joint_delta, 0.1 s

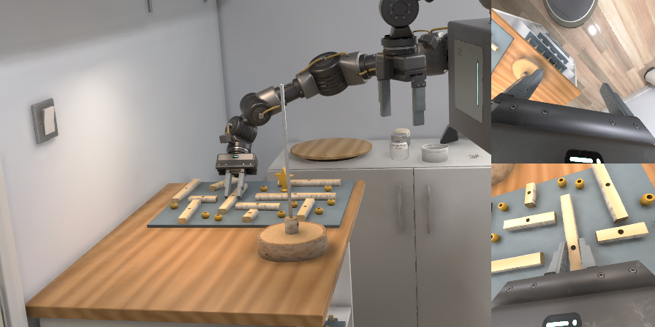R joints 83 31 -114 43 -31 51 -130, 705 -284 28, 17 69 -71, 97 -23 0, 24. L joints 147 42 -109 139 -71 42 -153, 342 259 322, 0 0 -100, -34 94 0, 110. Torso joints 742. Base. Camera 639 1719 611, 1 -97 -24, -100 1 -8

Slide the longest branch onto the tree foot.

R520513505533486486506476 L501501500501500500501500 B500500500
